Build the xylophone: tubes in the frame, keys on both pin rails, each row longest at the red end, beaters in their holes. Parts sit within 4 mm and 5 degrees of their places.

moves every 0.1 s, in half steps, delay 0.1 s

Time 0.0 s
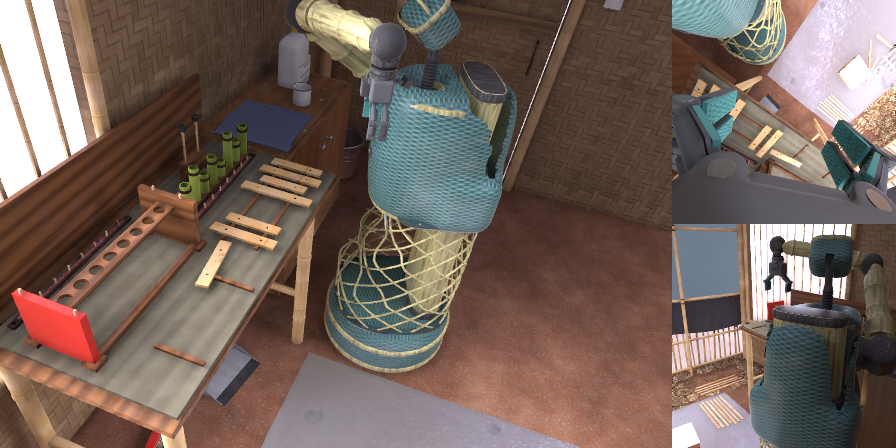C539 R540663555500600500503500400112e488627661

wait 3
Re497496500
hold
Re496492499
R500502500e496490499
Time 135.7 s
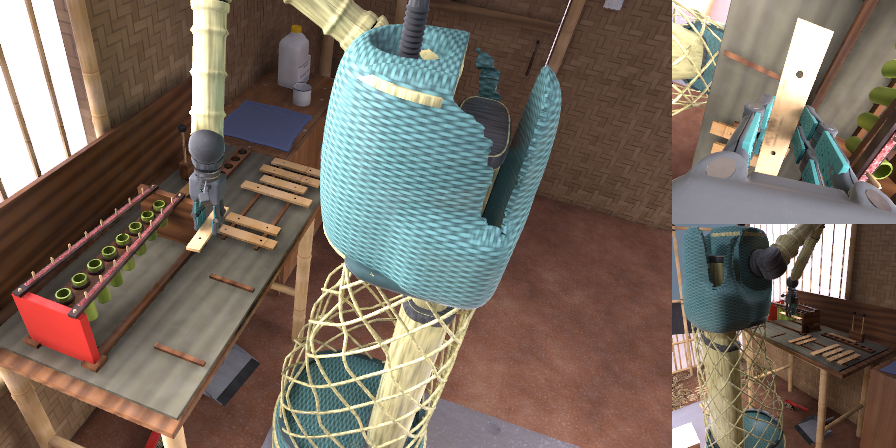C539 R435720518497600495403499524035e447557575

R436436475501556496500
R437456474501562496500
R440472473501564496500e506486476
R441482475501564498500e502486461
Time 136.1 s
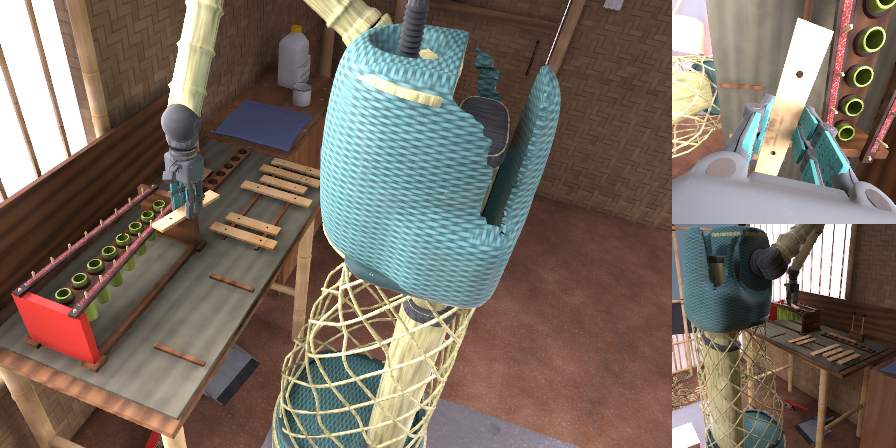C539 R422705513499600496419501559035e452552581

R442488477501564498500e500490457
R443490479501564498500e499492456
R444492477502562497500
R444494477504564498500
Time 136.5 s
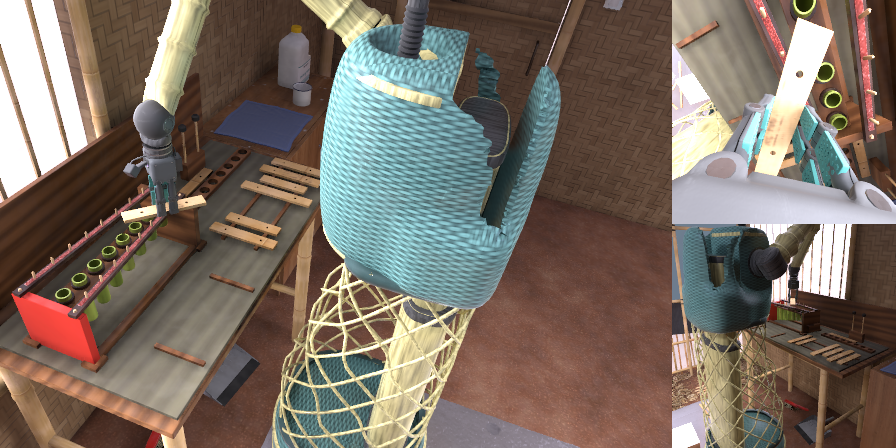C539 R408701507500600498461502592035e451551570

R442496477503564500500
R440494476502562501500e493508464
R440500476503556500500e484520478
R442508477503550500500e479530488
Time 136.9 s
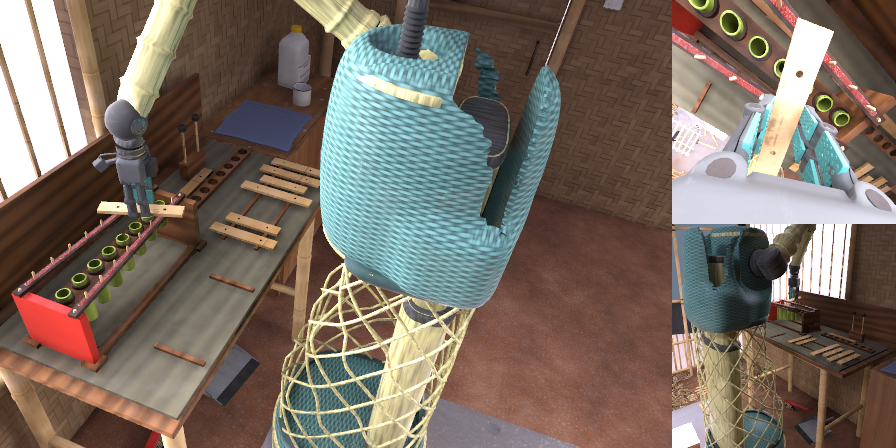C539 R396700502501600500507500600035e448554562

R449520481502540501500e474538498
R461532485502528501500e474542505
R479532491499514502500e480534510
R494524498e489522511
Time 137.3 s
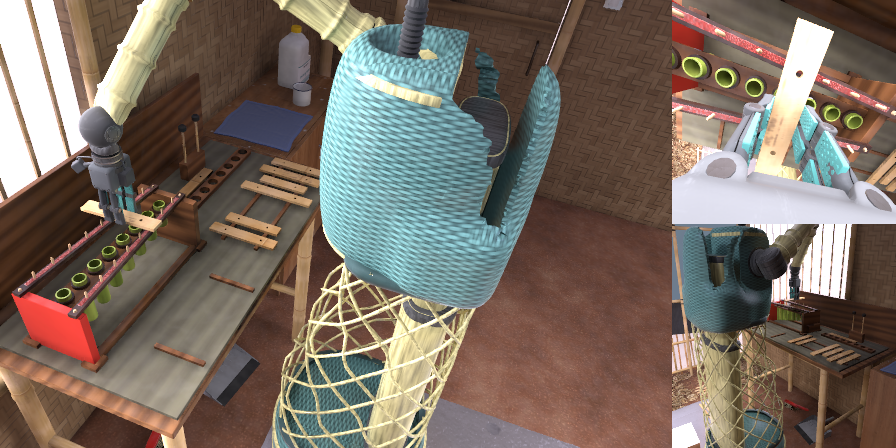C539 R386703499501600502532498595035e443562561

R500512500e497508510
R503504500500500500500e501500506
Re503496502
hold
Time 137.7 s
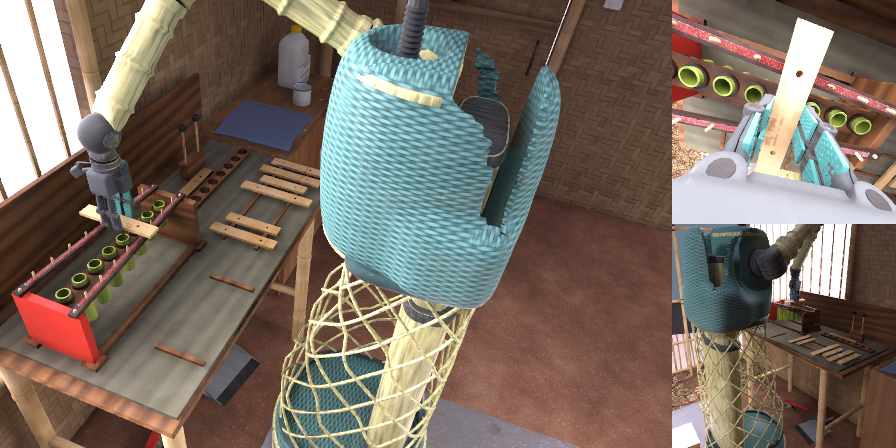C539 R385706498501600501534499594035e441565563

hold
R500508500
R501514498
R501518498
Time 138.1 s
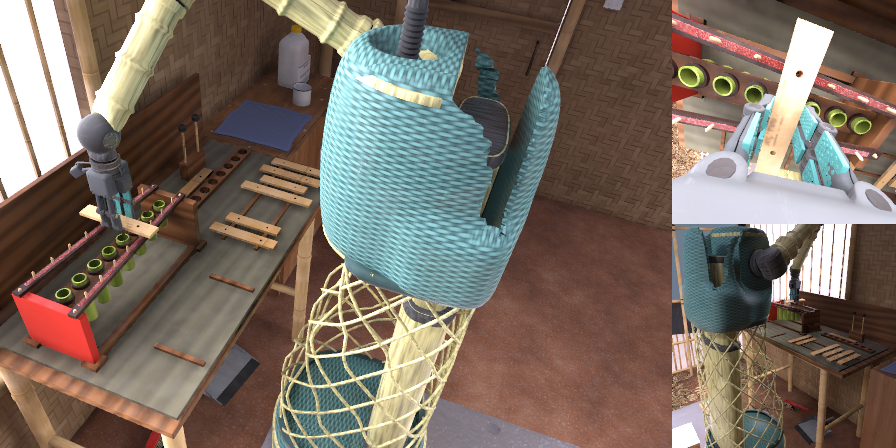C539 R385707498501600501534499594035e441566563

R501518498
R500520500
R500520500
R500522500
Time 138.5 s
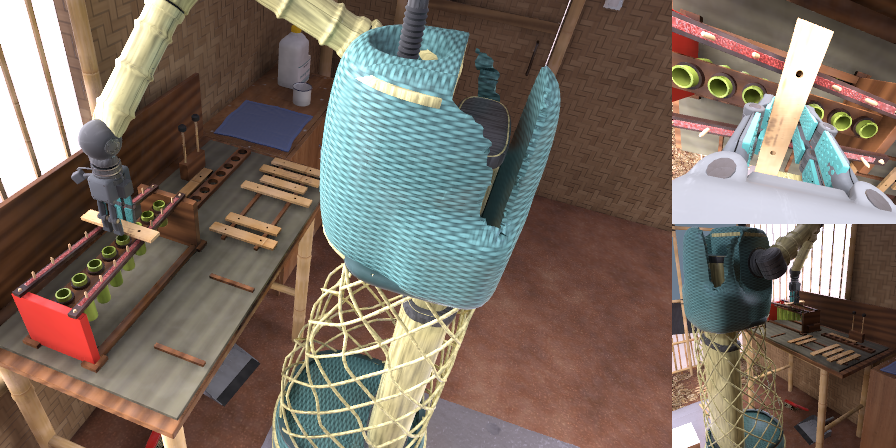C539 R386710498501600501534499594035e440568562

R500520500
R500514500
hold
hold
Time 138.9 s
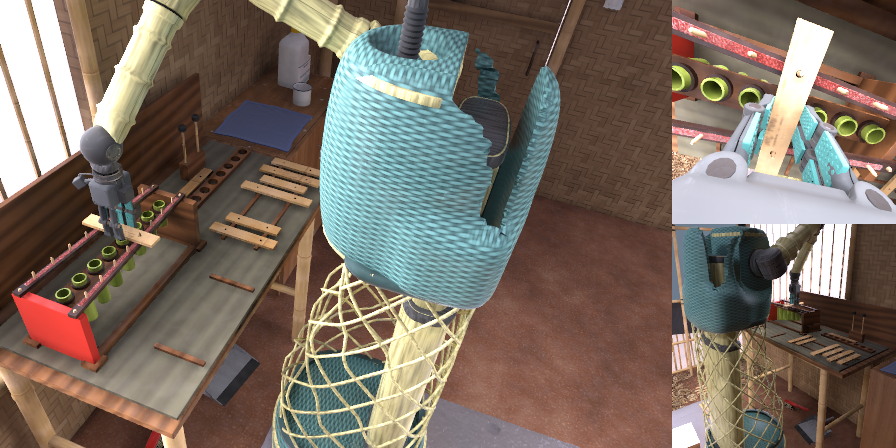C539 R385714498501600501534499594035e439570561

R500504500500500500510
R500504500500500500504
hold
hold
